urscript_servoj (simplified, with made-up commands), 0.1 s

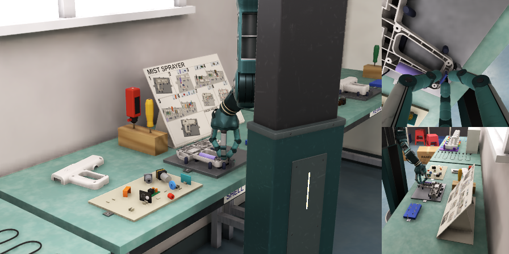R joints 33 -18 100 36 -61 115, 296 -77 55, -1 0 -100, -94 -33 1, 15, tips 0 -17 152, 13 7 152, -13 8 152. Torso joints 820. Base. Camera -1048 878 674, 81 -50 -30, -52 -85 0
servoj([0.5817, -0.3118, 1.7390, 0.6200, -1.0630, 2.0127])
rq_move(230)
set_thumb([0.000, -0.017, 0.152])
set_index([0.013, 0.007, 0.152])
set_middle([-0.013, 0.008, 0.152])
set_torso([0.820])
set_base([0.000, 0.000, 0.0000])

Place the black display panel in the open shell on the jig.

servoj([0.5818, -0.3153, 1.7590, 0.6149, -1.0765, 2.0234])
rq_move(228)
set_thumb([0.000, -0.016, 0.152])
set_index([0.014, 0.008, 0.152])
set_middle([-0.014, 0.008, 0.152])
set_base([0.000, 0.000, 0.0004])
